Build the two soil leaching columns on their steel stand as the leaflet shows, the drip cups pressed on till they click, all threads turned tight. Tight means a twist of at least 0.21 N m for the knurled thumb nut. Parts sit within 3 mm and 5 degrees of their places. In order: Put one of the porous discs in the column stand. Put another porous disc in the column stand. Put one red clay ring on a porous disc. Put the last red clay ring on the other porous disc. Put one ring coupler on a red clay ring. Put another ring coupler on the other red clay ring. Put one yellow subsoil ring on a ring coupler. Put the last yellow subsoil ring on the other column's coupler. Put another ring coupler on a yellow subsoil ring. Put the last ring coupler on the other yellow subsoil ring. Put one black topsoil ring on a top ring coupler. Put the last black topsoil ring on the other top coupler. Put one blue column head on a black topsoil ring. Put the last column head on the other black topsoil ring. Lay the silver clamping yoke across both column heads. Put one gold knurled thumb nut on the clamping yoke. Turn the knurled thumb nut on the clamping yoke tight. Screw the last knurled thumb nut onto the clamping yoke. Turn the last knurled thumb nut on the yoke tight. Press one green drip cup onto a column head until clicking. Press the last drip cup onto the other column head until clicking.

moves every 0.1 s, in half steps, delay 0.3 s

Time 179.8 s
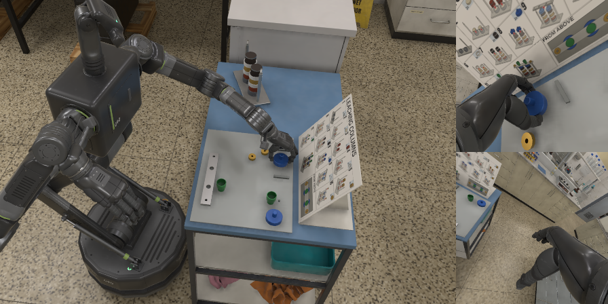C549 R441716388500600500595500468096t515488623i521606624m504606625r487607622l472604602e369723373 L563812509500600500400500501052t515487624i524420625m507420625r490459557l479459552e492775574

L472448608499490502500
L474438604501490503500
L474430598501488503500
L476426594500488500500
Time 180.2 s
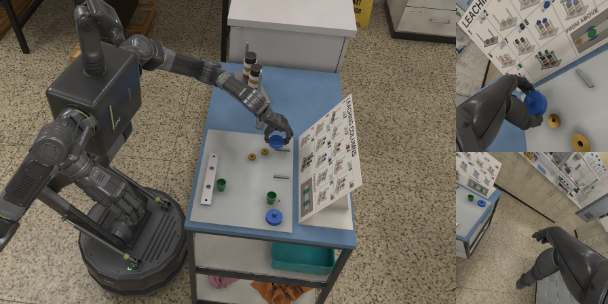C549 R441716388500600500595500468096t515488623i521606624m504606625r487607622l472604602e369723373 L558804527501600500400501498052t515487624i524420625m506420625r490458556l478458551e488771591

L478422591500486500500
L480420591499486502500e472444564
L480422591499486502500e469438561
L480428596501486503500
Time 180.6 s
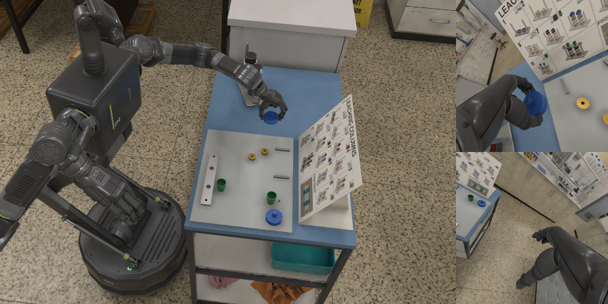C549 R441716388500600500595500468096t515488623i521606624m504606625r487607622l472604602e369723373 L553790547501600500401501490052t515487624i524420625m506420625r490458556l478458551e482764606

L479434602502486501500
L480448609500488500500
L481462614500488500500
L479476617499488502500
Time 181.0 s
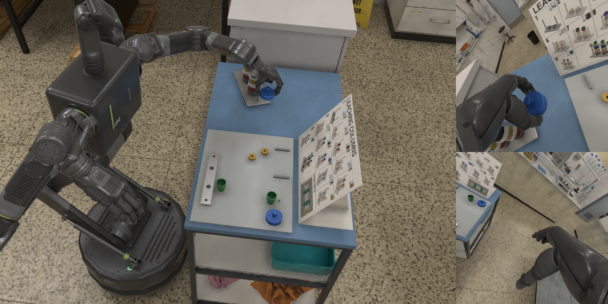C549 R441716388500600500595500468096t515488623i521606624m504606625r487607622l472604602e369723373 L549775566500600500402500480052t515487624i524420625m506420625r490458556l478458551e476752619

L481486618500488500500e408344545
L482494616500488500500
L479502617500490500500
L479512617500492500500
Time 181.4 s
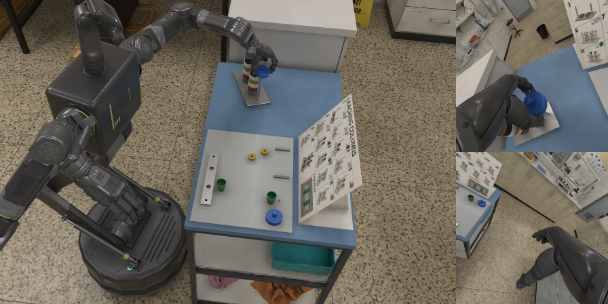C549 R441716389500600500595500468096t515488623i521606624m504606625r487607622l472604602e369723373 L544767588500600500404500472052t515487624i524420625m506420625r490458556l478458551e461733632

L479520617500492500500
L480526605
L482530586
L486532562
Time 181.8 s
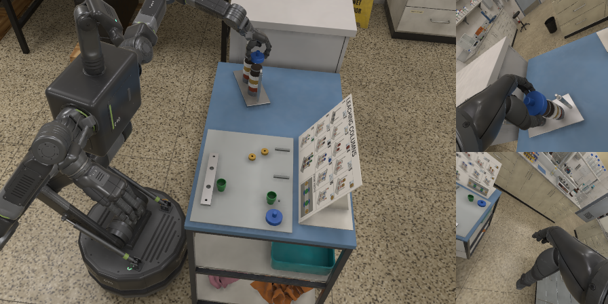C549 R441716388500600500595500468096t515488623i521606624m504606625r487607622l472604602e369723373 L540768612500600500406500466052t515487624i524420625m506420625r490458556l478458551e445707635

L492532538
L496524518
L500512504
hold
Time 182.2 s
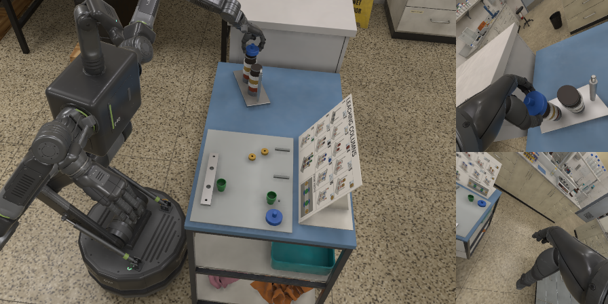C549 R441716389500600500595500468096t515488623i521606624m504606625r487607622l472604602e369723373 L536774630500600499407500463052t515487624i524420625m506420625r490458556l478458551e439702634

hold
hold
hold
hold
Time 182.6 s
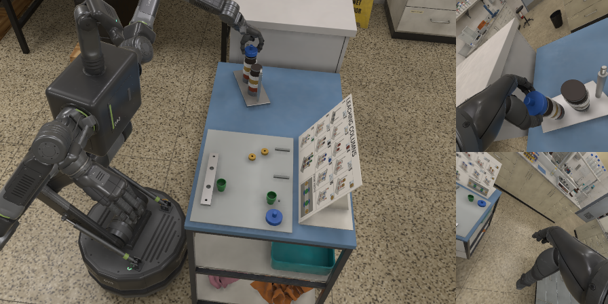C549 R441716389500600500595500468096t515488623i521606624m504606625r487607622l472604602e369723373 L535777633500600500407500463052t515487624i524420625m506420625r490458556l478458551e439703635

L504500495
hold
hold
L501498498
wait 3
L502504496
L502508496
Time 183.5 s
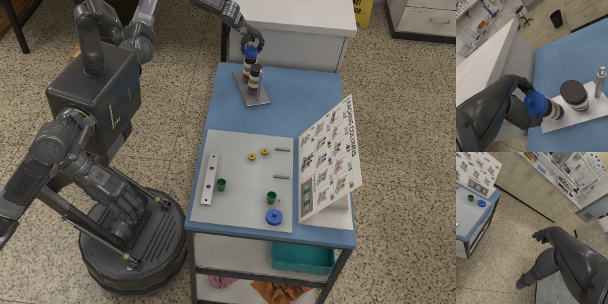C549 R441716389500600500595500468096t515488623i521606624m504606625r487607622l472604602e369723373 L536777632500600500407500463052t515487624i524420625m506420625r490458556l478458551e440703635

L502512496
L503510499
L503510499
L501508498
L501506498
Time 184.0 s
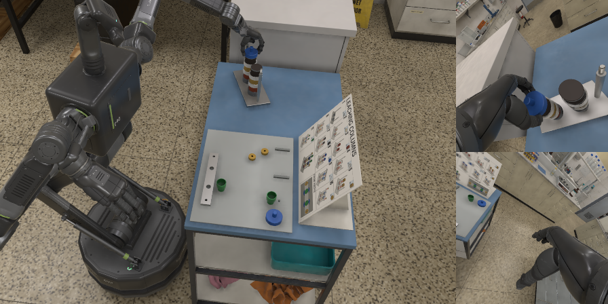C549 R441716389500600500595500468096t515488623i521606624m504606625r487607622l472604602e369723373 L536779632500600500407500463052t515487624i524420625m506420625r490458556l478458551e440703635

L501504498
hold
hold
hold
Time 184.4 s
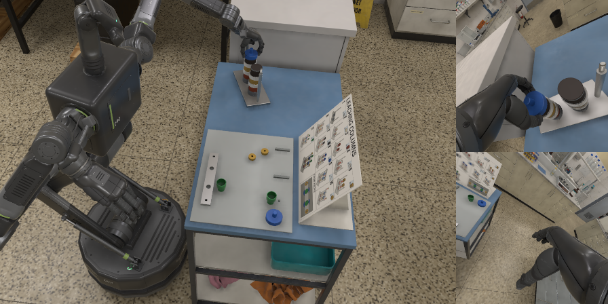C549 R441716389500600500595500468096t515488623i521606624m504606625r487607622l472604602e369723373 L536781632500600500407500463052t515487624i524420625m506420625r490458556l478458551e440704635

L502500501
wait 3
Lt500492500i499504500m500504500
Lt500499500i500501500m500501500
Lt500501500i500499500m500499500
Lt500501500i500498500m500498500
Lt500502500i500498500m500497500
Lt500502500i500497500m500497500
Lt500502500
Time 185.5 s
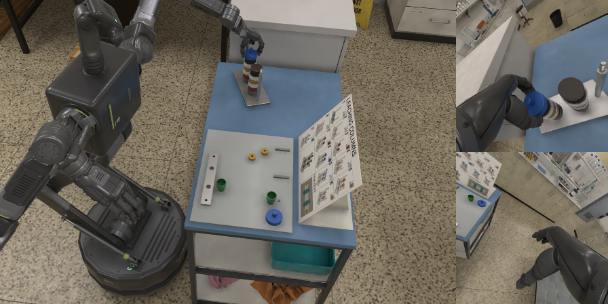C549 R441716389500600500595500468096t515488623i521606624m504606625r487607622l472604602e369723373 L536781632500600500407500463056t515489624i523418625m506419625r490458556l478458551e441704635

Lr500502503l500501501
L501490498t500503500i500497500m500497500r500502506l500502505
L501474498r500502506l500501504
L505462485t500503500i500496500m500496500r500500503l501501506
L510460458r500500502
L513468425500502500500r500500502l501501504
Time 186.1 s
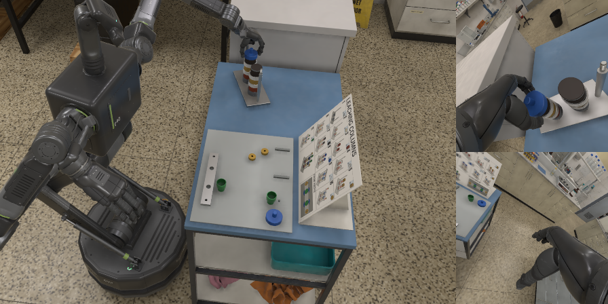C549 R441716389500600500595500468096t515488623i521606624m504606625r487607622l472604602e369723373 L536781632500600500407500463062t514492624i524415625m506415625r490459559l478460552e440704635

L517480401500506500500r500500502l500500502
L519488386500510500500r500500502l500500501
L518492384500514500500r500500502
L518496385500514500500
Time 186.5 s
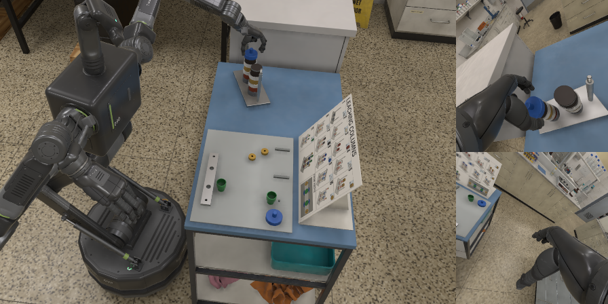C549 R441716389500600500595500468096t515488623i521606624m504606625r487607622l472604602e369723373 L537774625500600500407500464068t514494624i524411625m506412625r490460563l479461558e441703635

L516498383500516500500
L515502382500518500500
L513504381500520500500
L512504383500520500500
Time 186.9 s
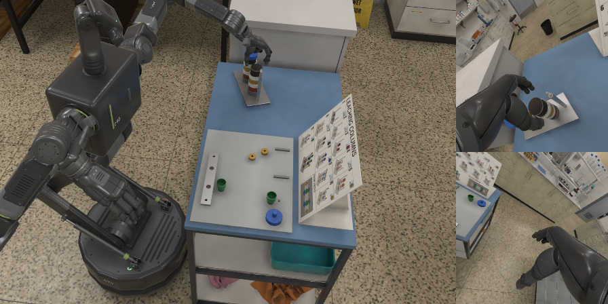C549 R441716389500600500595500468096t515488623i521606624m504606625r487607622l472604602e369723373 L540772602500600500404500472068t514495624i524411625m506411625r490460566l479461559e449713635

L512504383500520500500
L511506380500520500500
L509508380500522500500e575568428
L509510384500522500500
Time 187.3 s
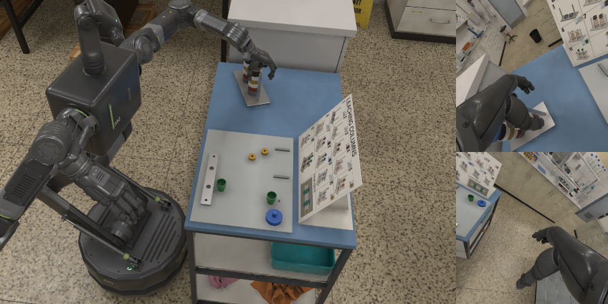C549 R441716389500600500595500468096t515488623i521606624m504606625r487607622l472604602e369723373 L543772579500600500401500484068t514495624i524411625m506411625r490460566l479461559e463738631

L509510384500524500500
L509512384500524500500
L508512383500524500500
L508514383500522500500
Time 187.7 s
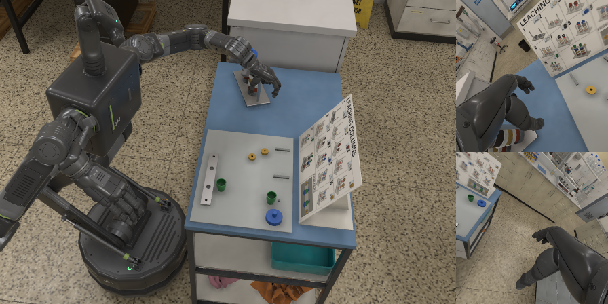C549 R441716388500600500595500468096t515488623i521606624m504606625r487607622l472604602e369723373 L545774555500600500400500499068t514495624i524411625m506411625r490460566l479461559e478753616

L508516383500522500500
L507518385500522500500
L506518387498522499500
L509518386498522499500
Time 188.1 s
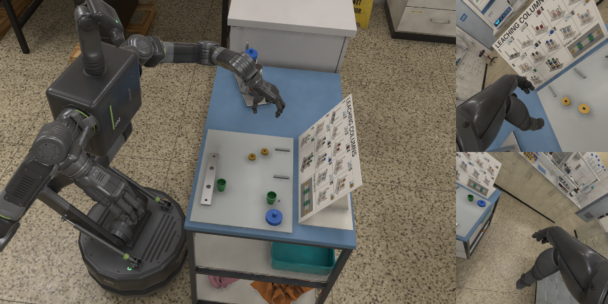C549 R441716388500600500595500468096t515488623i521606624m504606625r487607622l472604602e369723373 L547777532500600500401500515068t514495624i524411625m506411625r490460566l479461559e490761600

L509520386498520499500
L508522388498518499500e521502417
L505526389500518500500
L506526391498518499500
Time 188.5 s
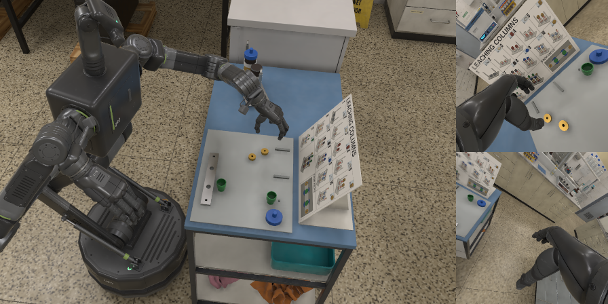C549 R441716388500600500595500468096t515488623i521606624m504606625r487607622l472604602e369723373 L548781508500600500405500530068t514495624i524411625m506411625r490460566l479461559e497764582

L507528389498516499500
L507532389498514499500
L506534391499514497500
L507538394499510497500
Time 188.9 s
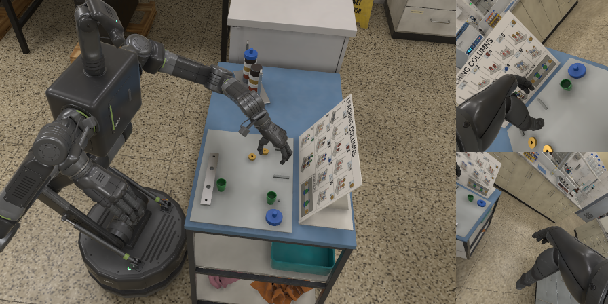C549 R441716388500600500595500468096t515488623i521606624m504606625r487607622l472604602e369723373 L550786485499600501409499542068t514495624i524411625m506411625r490460566l479461559e500764564

L508540401498506499500
L506542411
L506544426
L503542449
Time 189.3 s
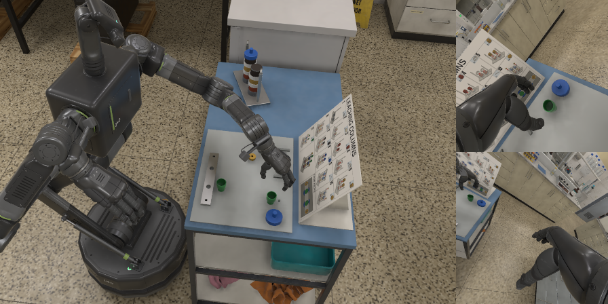C549 R441716388500600500595500468096t515488623i521606624m504606625r487607622l472604602e369723373 L551793462500600501414499551068t514495624i524411625m506411625r490460566l479461559e500764545

L502536470
L502524490
hold
hold
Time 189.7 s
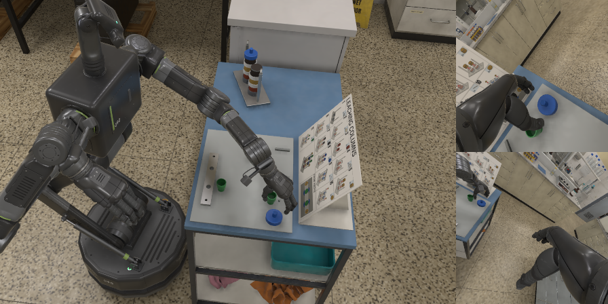C549 R441716388500600500595500468096t515488623i521606624m504606625r487607622l472604602e369723373 L552802446499600501415499552068t514495624i524411625m506411625r490460566l479461559e496762529

L499498502
hold
L499500502e502494501
L499512502e504492502
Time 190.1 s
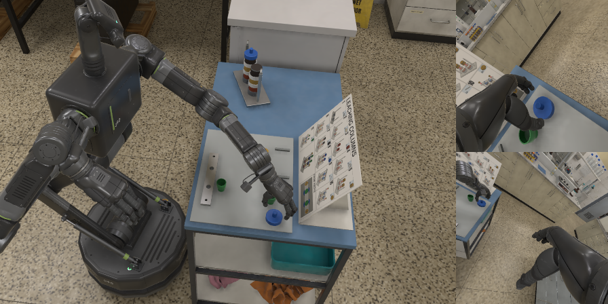C549 R441716388500600500595500468096t515488623i521606624m504606625r487607622l472604602e369723373 L553805445500600500414500552068t514495624i524411625m506411625r490460566l479461559e495763527

L499528502e504494502
L499542502e498504499
L499544502t501498500i500503500m500503500e496506498
L498538504t501496500m500502500e497504497
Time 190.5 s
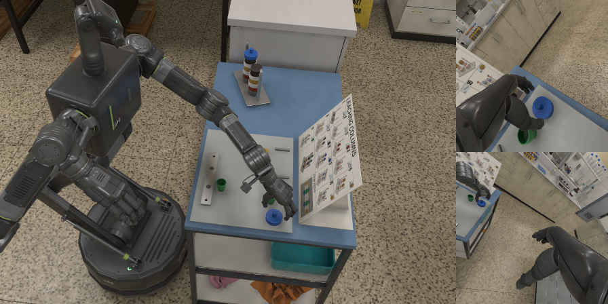C549 R441716388500600500595500468096t515488623i521606624m504606625r487607622l472604602e369723373 L553807444500600500414500551068t514495624i524411625m506411625r490460566l479461559e495762528

L499526502t500498500e499500497
L499512502t500496500i500503500m500502500e499498497
Lt499500500i500501500m500501500
Lt500501500
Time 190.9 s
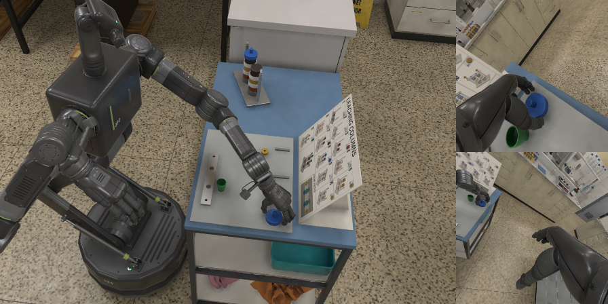C549 R441716388500600500595500468096t515488623i521606624m504606625r487607622l472604602e369723373 L553816445500600500414500551064t515492624i524414625m506413625r490460566l479461559e495763528

Lt500498500i500503500m500503500
Lt500495500i500506500m500505500
hold
Lt500495500i500505500m500505500
Lt500501500i500499500m500505500
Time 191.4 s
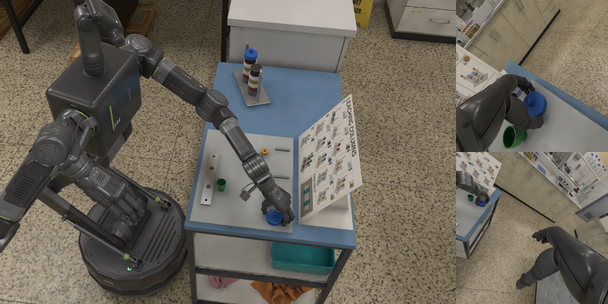C549 R441716388500600500595500468096t515488623i521606624m504606625r487607622l472604602e369723373 L553817444500600500414500551060t515491624i523417625m506416625r490460566l479461559e495763527

Lt500497500i500501500m500501500
Lt501490499i500504500m500502499r500500498l500500498
Lt501484499i499507500m500505499r500500497
Lr500500497l501500497
Lt501485498i499509499m500508498r500500497
Lr500500497l501499498
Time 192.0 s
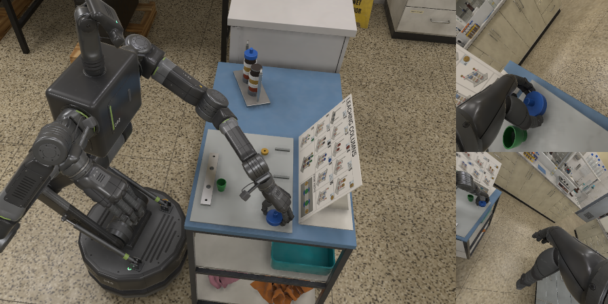C549 R441716388500600500595500468096t515488623i521606624m504606625r487607622l472604602e369723373 L553817444500600500414500551053t515488624i524420625m506419625r490460565l478461558e495763527

Lr500500497l501499498
Lr500500497l500500498
Lt500485498l500500498
Lr500499497l500500498
L498498504
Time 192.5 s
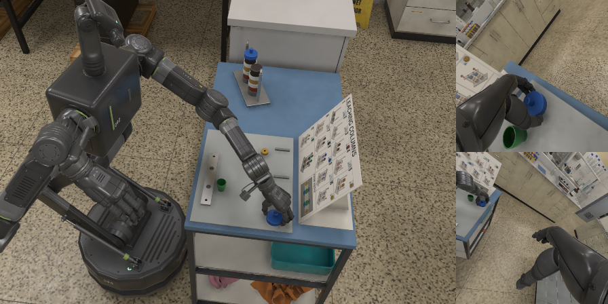C549 R441716388500600500595500468096t515488623i521606624m504606625r487607622l472604602e369723373 L553817444500600500414500551052t515488624i524420625m506420625r490460560l479460555e495763527

L498496505l500499498
L497496507
Lr499499499
hold
hold
